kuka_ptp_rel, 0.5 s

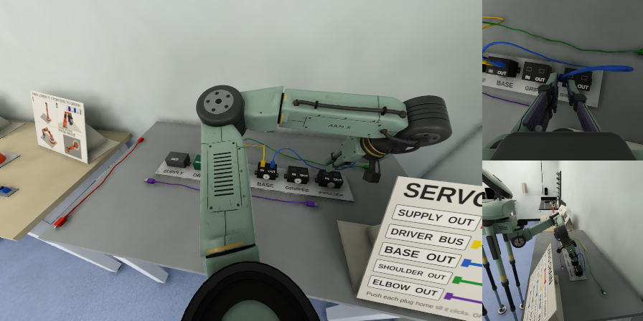R joints -21 111 78 116 -89 -103 -100, 640 -239 124, 43 15 -89, 11 -99 -11, 16. Torso joints 618. Base. Camera 237 10 502, 71 9 -70, 12 -99 0

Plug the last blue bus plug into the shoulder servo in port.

PTP_REL {A1 0.14, A2 -2.49, A3 2.22, A4 0.75, A5 4.03, A6 2.83, A7 -6.66}
GRIP(6.0)
